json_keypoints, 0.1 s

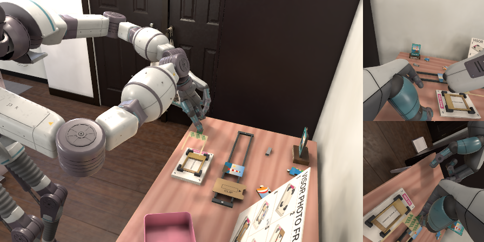R 765 150 148, 51 -46 -73, 12 87 -47, 0, tips 21 51 152, 25 65 154, 9 56 79. L 722 286 143, 6 -66 -74, -99 -11 2, 37, tips 21 -19 153, 21 -98 154, 9 -54 92. Base. Camera 878 -798 776, -16 83 -54, 97 22 4
{"right": {"points": [704.2, 204.9, 235.5, 764.2, 140.8, 153.0, 766.5, 158.3, 143.6], "thumb": [21.0, 50.8, 152.1], "index": [25.0, 65.5, 154.2], "middle": [8.7, 56.1, 78.6]}, "left": {"points": [714.4, 366.2, 232.7, 693.8, 283.3, 143.8, 750.1, 289.6, 142.9], "thumb": [21.5, -18.8, 152.8], "index": [21.0, -97.5, 154.4], "middle": [8.8, -54.4, 92.4]}, "base": [0.0, 0.0, 0.000]}

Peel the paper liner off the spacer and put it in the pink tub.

{"right": {"points": [704.1, 202.1, 235.5, 764.1, 138.5, 152.8, 766.4, 156.0, 143.3], "thumb": [23.4, 63.9, 147.3], "index": [27.3, 52.4, 148.9], "middle": [8.7, 56.2, 78.6]}, "left": {"points": [714.5, 366.2, 232.9, 693.8, 283.3, 144.0, 750.3, 289.6, 143.1], "thumb": [21.1, -18.9, 152.9], "index": [21.1, -97.6, 154.9], "middle": [8.8, -54.6, 91.9]}, "base": [0.0, 0.1, 0.000]}
